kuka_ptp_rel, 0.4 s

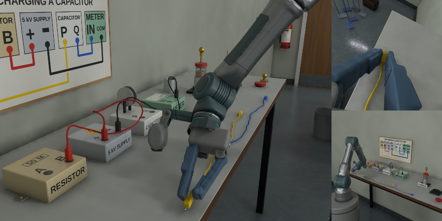R joints -42 28 115 77 47 45, 318 503 883, -28 71 -64, 91 41 6, 11. Torso joints 57. Base. Camera -41 943 1237, 66 -69 -31, -72 -69 1

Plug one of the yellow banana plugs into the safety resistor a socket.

PTP_REL {A1 0.00, A2 -0.88, A3 -0.40, A4 -1.17, A5 0.31, A6 1.73}
GRIP(0.0)
